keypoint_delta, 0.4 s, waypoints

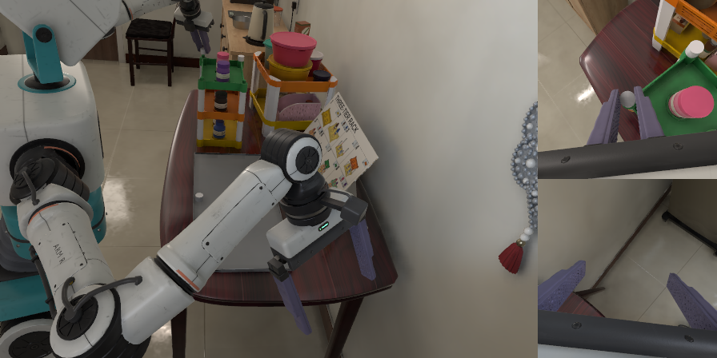R 168 517 429, 41 91 -10, -75 27 -60, 128. L -181 551 1580, 21 87 45, 91 0 -42, 22. Base. Camera 1626, 7 58 81, 99 -12 0

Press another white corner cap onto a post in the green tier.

R500500500 L500511499490501505510501496 B500500500
